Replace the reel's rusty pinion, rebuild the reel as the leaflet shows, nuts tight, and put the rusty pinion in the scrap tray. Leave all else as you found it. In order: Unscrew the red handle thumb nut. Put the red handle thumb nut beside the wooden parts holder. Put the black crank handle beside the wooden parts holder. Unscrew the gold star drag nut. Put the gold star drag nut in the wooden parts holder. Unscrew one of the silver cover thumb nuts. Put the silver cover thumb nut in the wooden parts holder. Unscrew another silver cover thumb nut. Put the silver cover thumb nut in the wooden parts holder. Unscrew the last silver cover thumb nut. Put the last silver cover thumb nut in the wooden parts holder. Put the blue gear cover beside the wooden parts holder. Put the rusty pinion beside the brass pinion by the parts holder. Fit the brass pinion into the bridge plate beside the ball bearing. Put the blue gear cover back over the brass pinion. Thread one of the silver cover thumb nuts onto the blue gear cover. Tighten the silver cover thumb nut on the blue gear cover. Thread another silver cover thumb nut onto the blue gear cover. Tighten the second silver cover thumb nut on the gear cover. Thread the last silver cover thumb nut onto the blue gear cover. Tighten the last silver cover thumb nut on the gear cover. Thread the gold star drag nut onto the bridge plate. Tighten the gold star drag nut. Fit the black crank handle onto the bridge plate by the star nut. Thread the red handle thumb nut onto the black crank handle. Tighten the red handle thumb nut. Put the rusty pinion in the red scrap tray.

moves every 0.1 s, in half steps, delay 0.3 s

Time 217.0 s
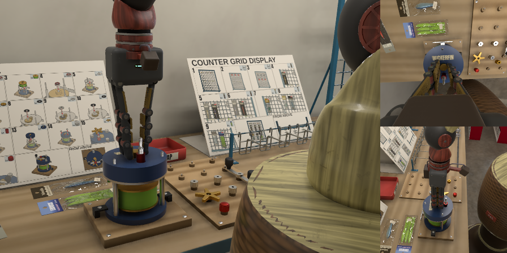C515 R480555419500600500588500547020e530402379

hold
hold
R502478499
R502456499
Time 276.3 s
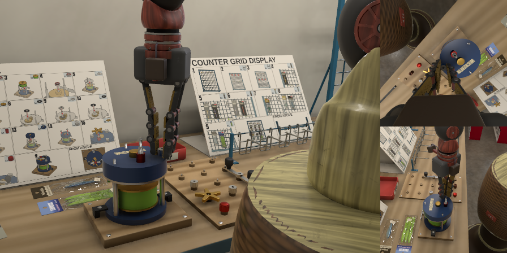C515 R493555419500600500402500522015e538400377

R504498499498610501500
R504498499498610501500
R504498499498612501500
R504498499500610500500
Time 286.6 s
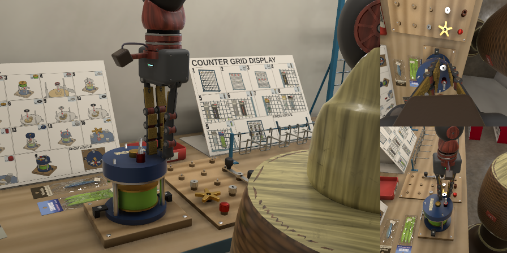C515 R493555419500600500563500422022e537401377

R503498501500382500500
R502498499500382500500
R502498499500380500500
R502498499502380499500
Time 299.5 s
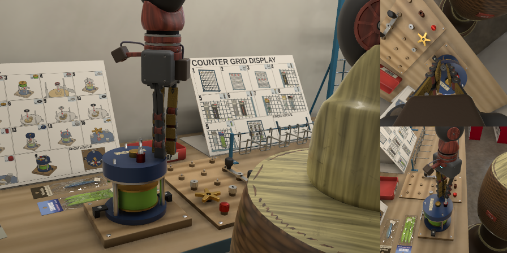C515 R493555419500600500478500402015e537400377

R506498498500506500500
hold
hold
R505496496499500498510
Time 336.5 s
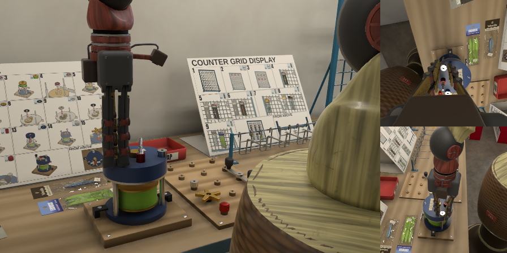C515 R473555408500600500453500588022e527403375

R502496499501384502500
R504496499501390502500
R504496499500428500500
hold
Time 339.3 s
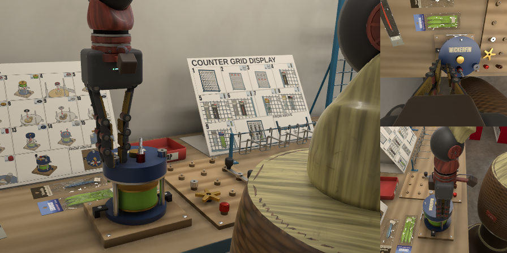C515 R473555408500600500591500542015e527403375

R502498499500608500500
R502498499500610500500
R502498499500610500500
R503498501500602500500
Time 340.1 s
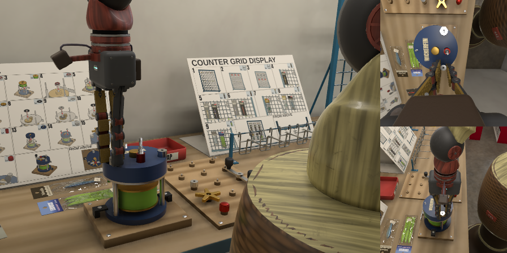C515 R473555408500600500553500415015e527403375

hold
R503498501500538500500
R503498501500570500500
R503498501500558500500
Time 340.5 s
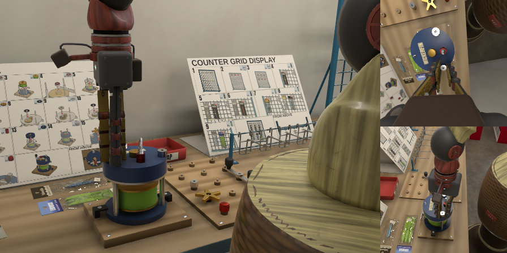C515 R473555408500600500535500406015e527402375

R503498501500524500500
hold
hold
hold
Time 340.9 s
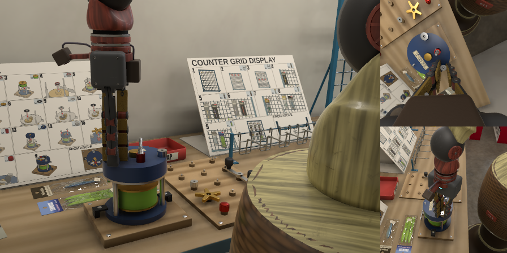C515 R473555408500600500503500400015e527402375

R503498501500538500500
R503498501500570500500
R503498501500558500500
R504498501500526500500
hold
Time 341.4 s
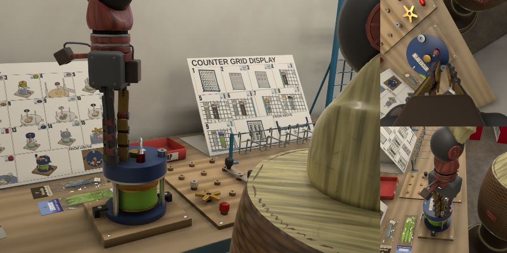C515 R473555408500600500486500401015e527403375

hold
hold
R506496498500500500510
R506496498500500500507
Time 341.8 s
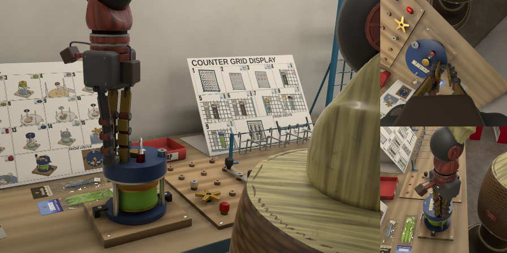C515 R472555408500600500468500405015e527403375

hold
hold
hold
hold
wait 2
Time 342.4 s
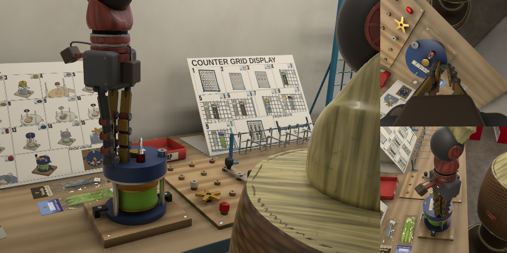C515 R472555408500600500468500405015e527402375

hold
hold
hold
R503480501
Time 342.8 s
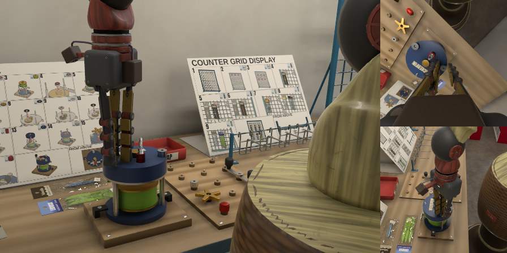C515 R473555408500600500468500405023e527402375

R503458501500494500500
R506436504500468500500
R512430509500438500500
R526440525500418500500
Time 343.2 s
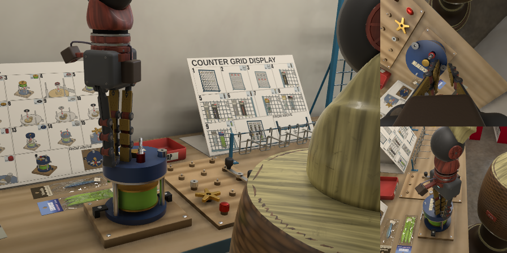C515 R473554408500600500468500405023e528402375

R541460543499414498500
R561486564499414498500
R570504577499414498500
R577522581502414499500
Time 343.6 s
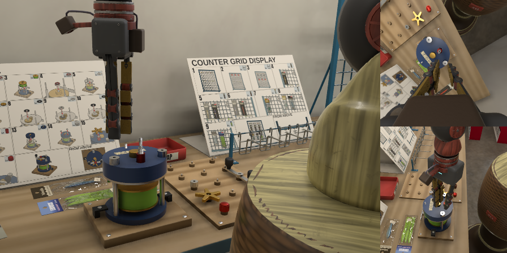C515 R475542410499600501504501400023e537397370

R575536582502414499500
R570554573502414499500
R564570567503414497500
R557582559504414499500
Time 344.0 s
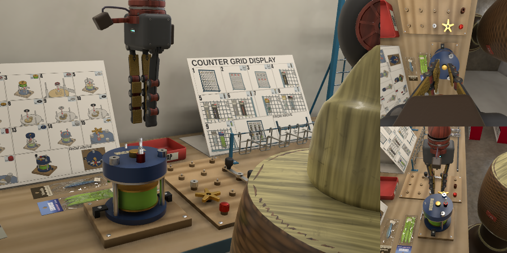C515 R487542425499600499561500420023e540397374

R550588552504416499500
R546590545504416499500
R542588540504414499500
R531576529504416499500
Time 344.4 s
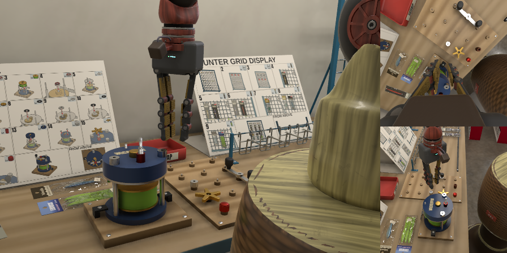C515 R499553437500600499592500462023e538403388

R521560518502424499500
R509538507502452499500
R504520501
R501506497
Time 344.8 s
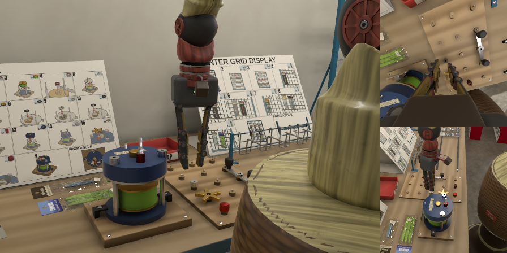C515 R508573447500600499596500528023e534413403

R501500497503500501500
hold
hold
hold
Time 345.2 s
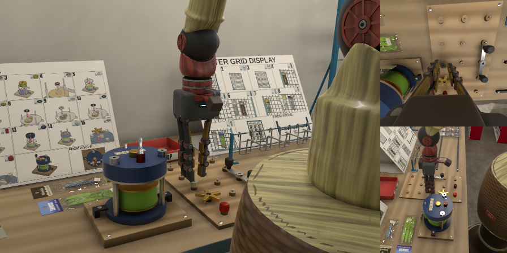C515 R509579449500600499588500547023e532416407

hold
hold
R501496496
hold
R501496496
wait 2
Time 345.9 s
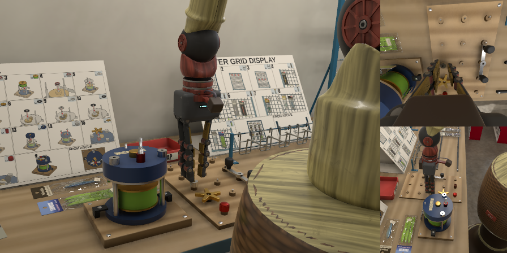C515 R509579448500600500588500547023e533416406

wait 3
R501508497
R501520496
R501524496
R501516497
R501506497
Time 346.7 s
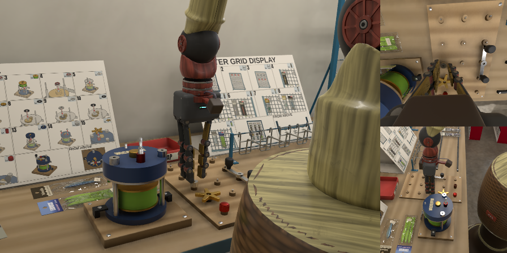C515 R509580448500600500588500547023e532417407

R501500497
hold
R502496499500500500486
hold
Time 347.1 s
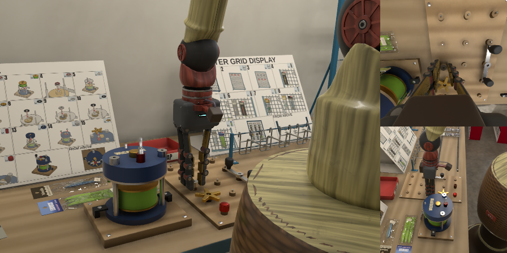C515 R509584448500600500588500547023e531419409

hold
R501498497
hold
hold
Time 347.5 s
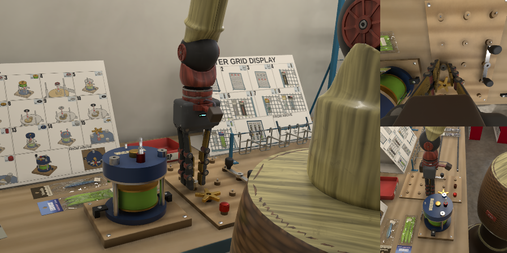C515 R509584448500600500588500547023e531419409

hold
hold
hold
hold
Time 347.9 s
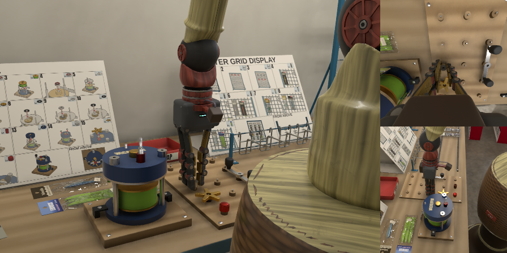C515 R509584448500600500588500547016e531420409

hold
hold
R501478497500494500500
R499458496500482500500
R488440491502448499500
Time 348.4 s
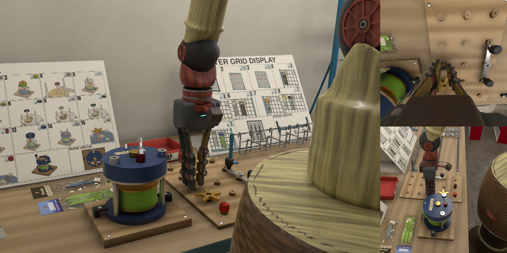C515 R509584448500600500588500547015e531420409

R479436484500412500500
R470432481500392500500
R466432482500388500500
R466436482499388498500
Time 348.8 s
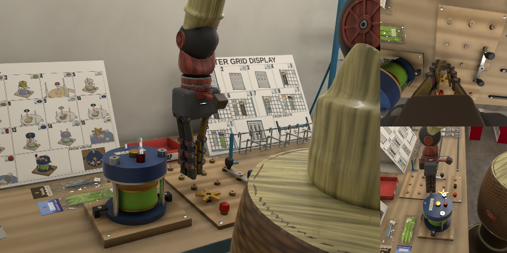C515 R508576447500600501574500568015e533415405

R466436480500388500500
R465436478500388500500
R462438477500388500500
R460442476500388500500
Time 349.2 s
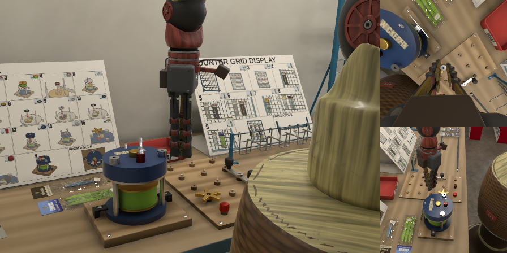C515 R501563444500600500504500600015e534408395

R455446474498388501500
R450452473498388501500
R447458470500388500500
R442466467500388500500
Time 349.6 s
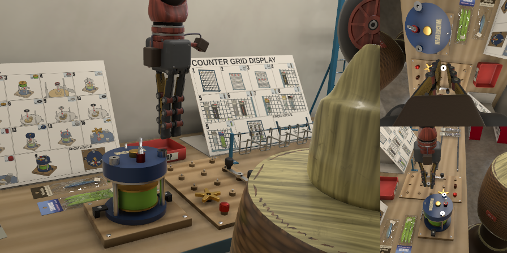C515 R493551440500600501432499573015e536402387

R441474466500388500500
R447490470498388501500
R458502477498394501500
R478510486499428503500
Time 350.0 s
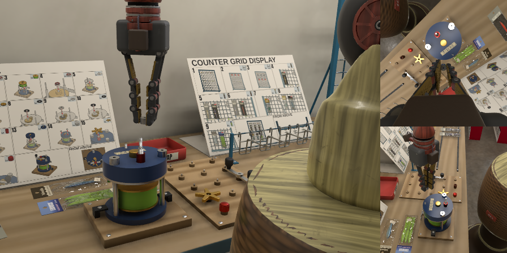C515 R481543433501600501400501503015e535400381

R494510496501466502500
hold
hold
R502498499
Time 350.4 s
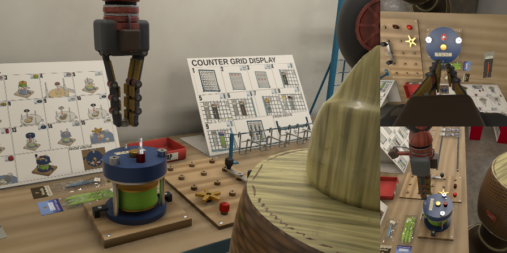C515 R474544429500600500417500444015e531401381

hold
hold
hold
hold
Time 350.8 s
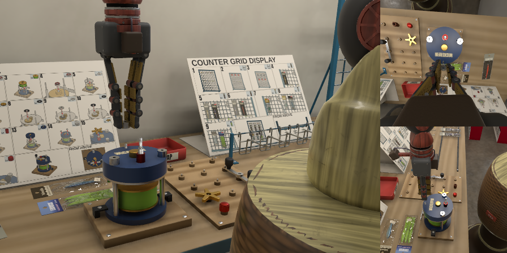C515 R474545429500600500418500443015e530401381

hold
hold
R503496501
hold
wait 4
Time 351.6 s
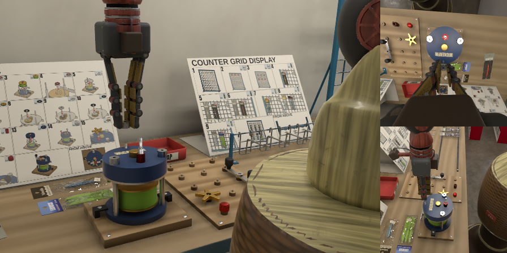C515 R474545430500600500418500443015e530401381

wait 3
R503514497
R503528497
R501540497
R500536500
R502528499
R504516499
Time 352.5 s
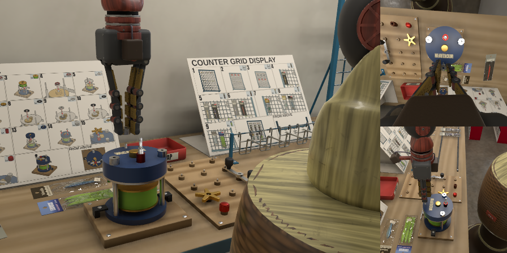C515 R474549430500600500418500443015e529402382

R504506499
hold
hold
R502498499500546500500
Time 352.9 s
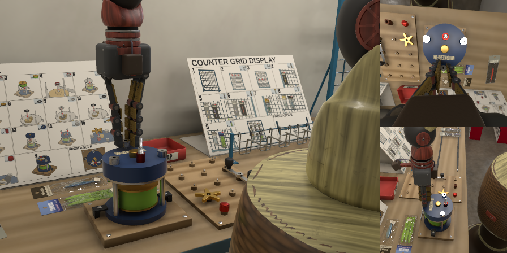C515 R474555430500600500418500443015e526405385

R502498499498592501500
R502498499498616501500
R502498499500618500500
R502498499500618500500
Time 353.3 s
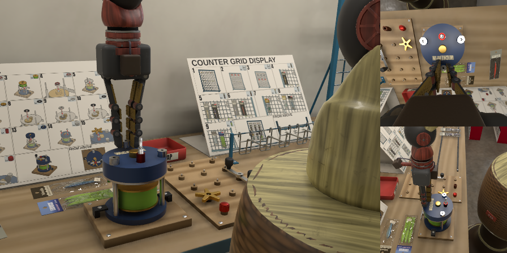C515 R474555430500600500408500461015e526405385

R502498499500618500500
R502498499500618500500
R504498501500618500500
R504498499499618503500
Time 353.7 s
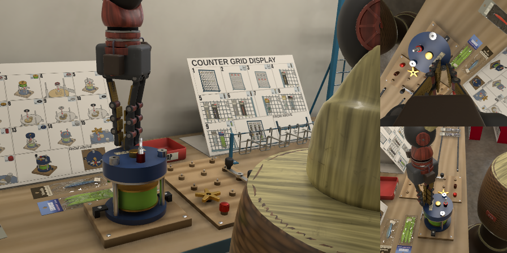C515 R474555430500600500409500541015e526405385

R504498499498618501500
R504498499500618500500
R504498499500618500500
R504498499500618500500
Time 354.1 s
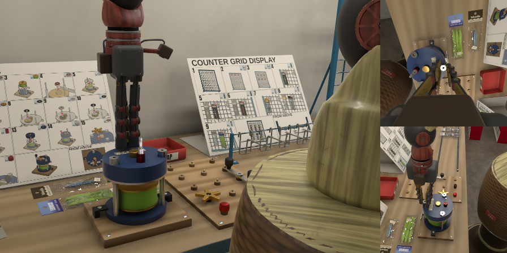C515 R474555430500600500469500595015e526405385

R504498499498618501500
R504498499498618501500
R504498499498618501500
R503498497500618500500
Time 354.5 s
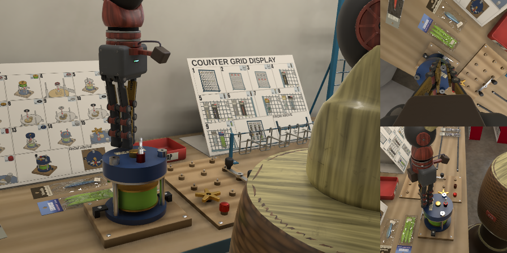C515 R474555430500600500549500587015e526405385

R503498497500618500500
R503498497498618501500
R503498497498618501500
R503498497500618500500
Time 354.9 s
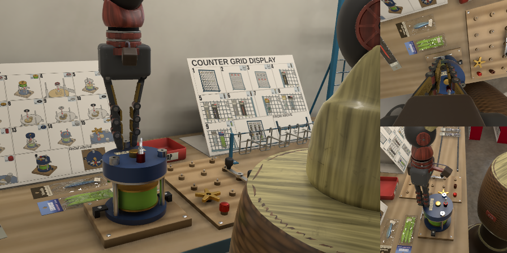C515 R474555430500600500598500522015e526405385

R501498497500618500500
R501498497498618501500
R501498497498618501500
R501498497500618500500
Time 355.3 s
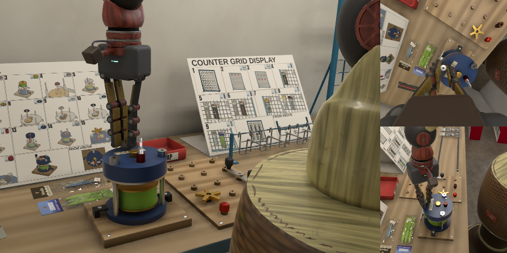C515 R474555430500600500582500443015e526405385

R501498497500618500510
R502498499500618500507
R502498499500612500500
R502498499500572500500
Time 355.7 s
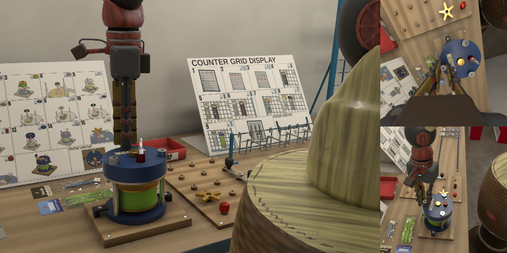C515 R474555430500600500513500401015e526405385

R502498499500530500500
hold
hold
hold
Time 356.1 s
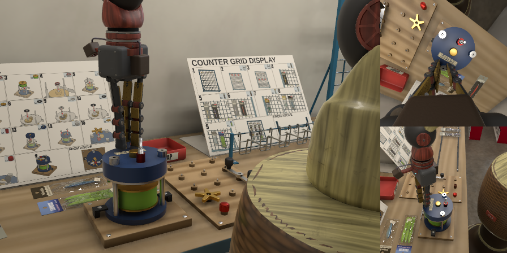C515 R474555429500600500452500412022e526405385

hold
R501496497500454500500
R502496499500406500500
R502496499500382500500
R502498499501382502500
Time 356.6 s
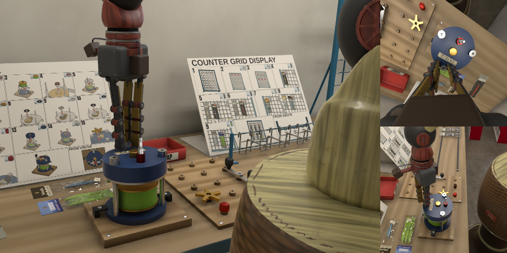C515 R474555430500600500453500412022e525405385

R504498499500382500500
R504498499500382500500
R502496499500382500500
R502496499500382500500
